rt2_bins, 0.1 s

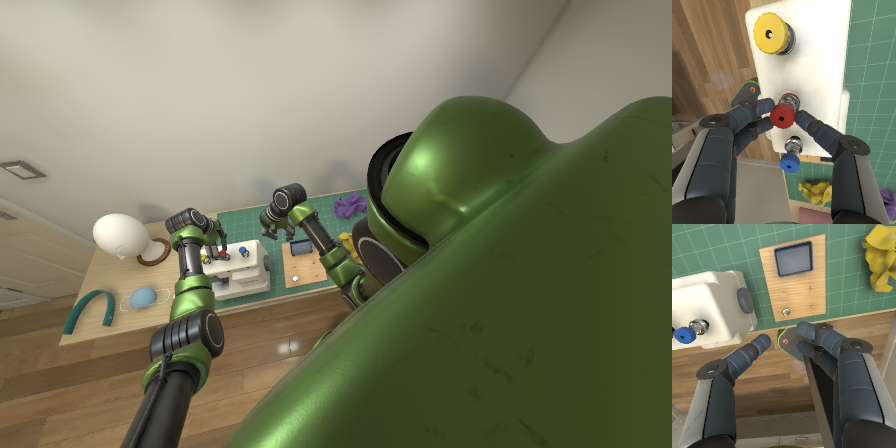R 486 -242 1095, 0 0 -100, -70 -71 0, 28, tips 0 -23 146, 12 22 147, -12 22 147. L 643 -65 1042, -15 19 -97, 59 -77 -24, 21, tips 0 20 145, 12 -18 146, -12 -18 146. Base. Camera 78 -56 1832, 33 -41 -85, -78 -62 0

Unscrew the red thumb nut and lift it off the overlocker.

0 128 128 128 128 128 128 198 128 128 128 128 128 128 128 128 128 128 128 128 128 128 91 200 128 129 128 128 127 128 128 127 128 128 128 128
